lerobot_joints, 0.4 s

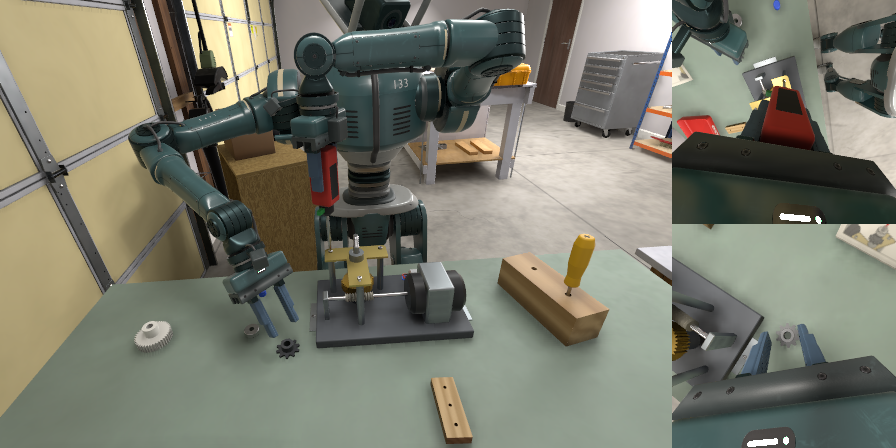R joints 80 61 -100 106 -101 43 3, 498 -219 67, 36 36 -86, 70 -71 -1, 38. L joints 114 -6 -92 81 -66 89 -33, 365 -123 287, 1 0 -100, -87 50 -1, 42. Torso joints 488. Base. Camera 958 -104 526, -87 -1 -49, 3 100 -6
{"right_j1.pos": 80.2, "right_j2.pos": 61.3, "right_j3.pos": -99.5, "right_j4.pos": 106.4, "right_j5.pos": -101.1, "right_j6.pos": 43.5, "right_j7.pos": 2.9, "right_grip.pos": 35, "left_j1.pos": 114.5, "left_j2.pos": -6.3, "left_j3.pos": -91.8, "left_j4.pos": 81.2, "left_j5.pos": -66.0, "left_j6.pos": 89.5, "left_j7.pos": -32.9, "left_grip.pos": 38, "t1.pos": 488.2, "forward.pos": 0.0, "left.pos": 0.0, "turn_left.pos": 0.0}

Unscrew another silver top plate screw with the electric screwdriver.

{"right_j1.pos": 80.1, "right_j2.pos": 61.2, "right_j3.pos": -99.5, "right_j4.pos": 106.2, "right_j5.pos": -101.0, "right_j6.pos": 43.5, "right_j7.pos": 2.7, "right_grip.pos": 35, "left_j1.pos": 113.9, "left_j2.pos": -6.3, "left_j3.pos": -92.2, "left_j4.pos": 81.3, "left_j5.pos": -66.2, "left_j6.pos": 88.9, "left_j7.pos": -33.0, "left_grip.pos": 29, "t1.pos": 487.5, "forward.pos": 0.0, "left.pos": 0.0, "turn_left.pos": 0.0}
